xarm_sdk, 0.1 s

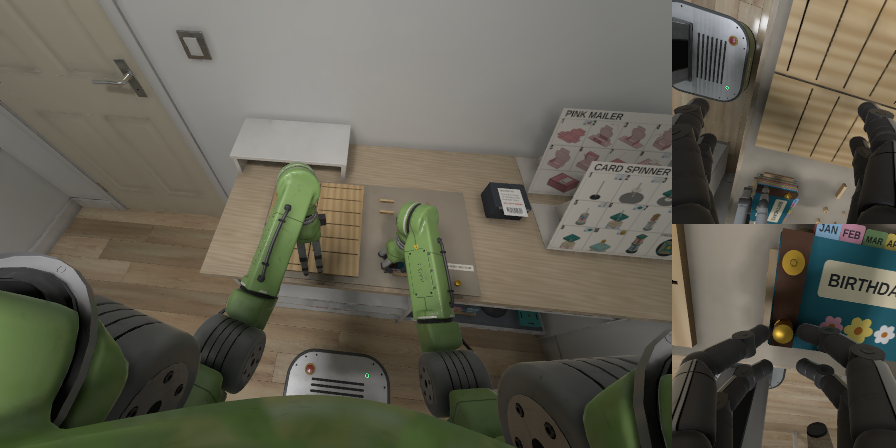R 426 -143 66, 1 0 -100, 17 -99 0, 23, tips 18 -20 147, 18 20 147, -18 19 147, -18 -19 146. L 415 111 167, 0 0 -100, 97 26 0, 126, tips 18 74 147, 18 -75 147, -18 -74 147, -18 74 147. Base. Camera 100 7 816, 51 5 -86, 10 -99 0
right.set_servo_cartesian([425.5, -142.7, 66.0, 179.9, -0.3, 9.9])
right.set_gripper_position(157)
right.move_thumb(18.3, -19.8, 146.7)
right.move_index(18.4, 19.5, 146.7)
right.move_middle(-18.4, 19.2, 146.5)
right.move_ring(-18.4, -18.9, 146.2)
left.set_servo_cartesian([415.3, 111.0, 167.0, 179.9, 0.2, 105.0])
left.set_gripper_position(850)
left.move_thumb(18.5, 73.8, 147.0)
left.move_index(18.4, -74.5, 146.8)
left.move_middle(-18.4, -74.2, 146.9)
left.move_ring(-18.4, 74.2, 147.1)
base.move(0.0, 0.0, 0.0)

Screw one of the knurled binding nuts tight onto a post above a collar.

right.set_servo_cartesian([427.9, -149.4, 65.1, 179.8, -0.2, 32.9])
right.set_gripper_position(158)
right.move_thumb(18.3, -20.0, 147.2)
right.move_index(18.4, 19.4, 146.8)
right.move_middle(-18.4, 19.3, 146.5)
right.move_ring(-18.4, -18.5, 146.3)
left.set_servo_cartesian([415.5, 111.0, 166.9, 179.8, 0.2, 105.0])
left.move_thumb(18.5, 73.7, 147.0)
left.move_index(18.4, -74.4, 146.9)
left.move_middle(-18.4, -74.0, 147.1)
left.move_ring(-18.4, 73.9, 147.3)
base.move(0.2, 0.0, 0.0)
